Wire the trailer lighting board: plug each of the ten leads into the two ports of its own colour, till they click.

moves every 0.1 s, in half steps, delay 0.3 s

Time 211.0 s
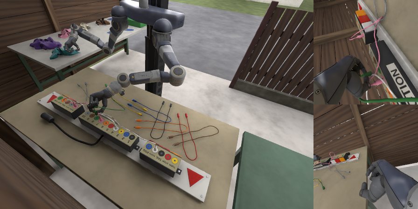C544 R341643537558557442429500430011t518528607i518566608m506544574r491540566l479539559e396652585 L427649378487546412599500485001t517465606i519443607m507455563r490457556l478458551e537616427

L500504500500500504500i501506497
L498510500497500506500
L500514500497500506500t501494498
L500514500497500506500
L500510500
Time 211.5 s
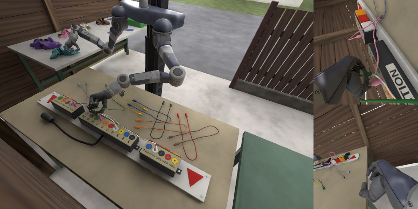C544 R341643537558557442429500430011t518528607i518566608m506544574r491540566l479539559e396652585 L427650377486545412599501485001t517465606i519443608m507455563r490457556l478458551e537618428

L502508500t502493497i501507496
L502506500500500502500t502494498i501506497
L502506500t502493497i501507496
L502508498t501495498i500506498
L502510498502500500500t501493497i500507497
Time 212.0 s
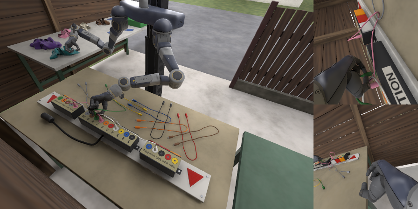C544 R341643537558557442429500430011t518528607i518566608m506544574r491540566l479539559e396652585 L427653377485543411599504485001t517465606i519443608m507455563r490457556l478458551e537624431

L502512500512500497500t502492497i502508496
L502512500523502496500t502491496i502509495
L504512498529502495500t503490495i502510494
L504510498529502495500t504489495i502511494
L504508500519500496500i502512493
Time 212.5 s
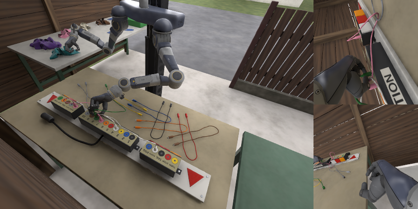C544 R341643537558557442429500430011t518528607i518566608m506544574r491540566l479539559e396652585 L426654378484546413599505485001t516465606i518443608m507455563r490457556l478458551e537623430

L504508500t504489495
hold
hold
L506508499502500504500t505486492i497514491
L508512497503500506500t506477485i498521484m500500501r500500501l500500501
